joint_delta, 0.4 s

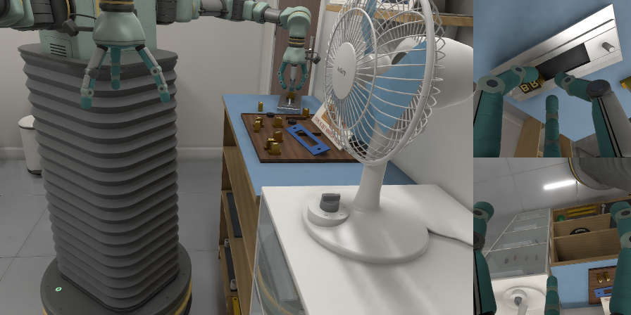R joints 98 54 -79 126 -120 126 119, 383 -239 200, 0 0 -100, 0 100 0, 142, tips 0 -82 147, 71 41 147, -71 41 147. L joints 86 88 -90 96 -125 104 -88, 364 574 71, -1 2 -100, 43 -90 -2, 30, tips 0 12 147, 24 -14 147, -24 -14 147. Torso joints 362. Base. Camera 950 -710 391, -49 77 -41, 83 55 5

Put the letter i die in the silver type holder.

R498500500501499499501500 L530390474596493509794500t500501500i500500500m500500501 T501 B500500500
